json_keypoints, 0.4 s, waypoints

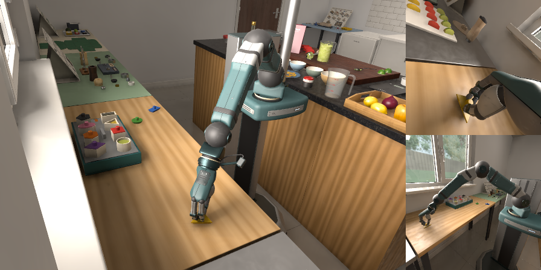R 482 -548 27, 0 0 -100, 60 -80 0, 9, tips 16 34 124, 24 59 125, 7 57 126. Base. Camera 1037 -867 643, -77 42 -48, 46 89 5
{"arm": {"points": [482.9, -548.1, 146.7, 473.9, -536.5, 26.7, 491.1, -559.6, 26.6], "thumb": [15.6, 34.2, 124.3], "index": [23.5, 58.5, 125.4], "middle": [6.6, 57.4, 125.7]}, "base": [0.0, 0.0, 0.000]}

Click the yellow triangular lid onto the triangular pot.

{"arm": {"points": [477.9, -565.4, 211.3, 472.0, -557.2, 91.3, 483.5, -573.6, 91.3], "thumb": [16.0, 40.6, 122.6], "index": [23.5, 56.5, 125.2], "middle": [6.4, 54.0, 124.4]}, "base": [0.2, 0.0, 0.000]}
